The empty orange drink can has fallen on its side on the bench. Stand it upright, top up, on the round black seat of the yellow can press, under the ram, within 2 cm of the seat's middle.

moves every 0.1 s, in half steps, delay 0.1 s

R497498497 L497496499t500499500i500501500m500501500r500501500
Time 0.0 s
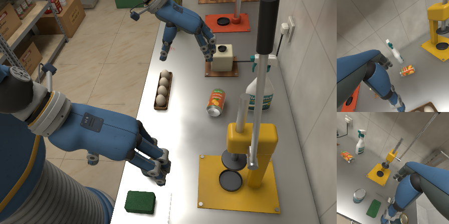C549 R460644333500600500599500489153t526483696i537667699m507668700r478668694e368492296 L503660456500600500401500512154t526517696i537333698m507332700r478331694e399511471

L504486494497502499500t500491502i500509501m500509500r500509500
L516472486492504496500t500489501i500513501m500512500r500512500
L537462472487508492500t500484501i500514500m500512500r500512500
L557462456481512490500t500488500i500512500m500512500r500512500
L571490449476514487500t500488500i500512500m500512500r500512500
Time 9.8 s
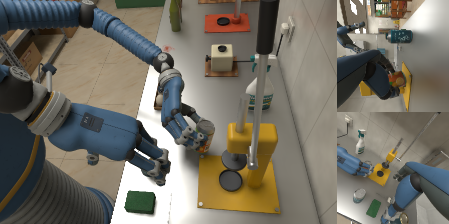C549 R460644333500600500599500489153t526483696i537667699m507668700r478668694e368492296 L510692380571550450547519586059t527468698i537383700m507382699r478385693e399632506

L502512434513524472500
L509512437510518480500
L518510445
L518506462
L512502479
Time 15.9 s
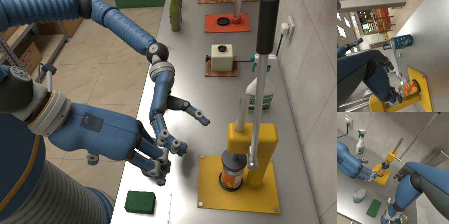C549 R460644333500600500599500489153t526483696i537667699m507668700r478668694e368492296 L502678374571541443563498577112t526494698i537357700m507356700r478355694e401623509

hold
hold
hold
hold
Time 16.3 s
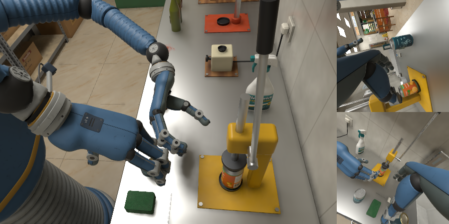C549 R460644333500600500599500489153t526483696i537667699m507668700r478668694e368492296 L502678374571541443564498577112t526494698i537357700m507356700r478355694e401623509

hold
hold
hold
hold
hold
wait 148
done
